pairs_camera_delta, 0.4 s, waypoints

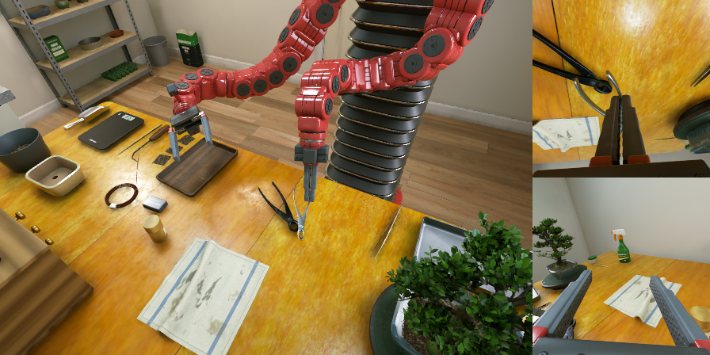R -184 -73 719, 28 72 -63, -91 41 7, 80. L 115 50 765, 0 96 29, 96 8 -28, 3. Camera 679, -7 -70 -71

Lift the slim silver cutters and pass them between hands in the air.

R: position x=+0 y=+0 z=+0 rotation rx=+0.0 ry=+0.0 rz=+0.1 | L: position x=-8 y=+14 z=-27 rotation rx=+2.2 ry=+18.9 rz=+13.0 grip=-3
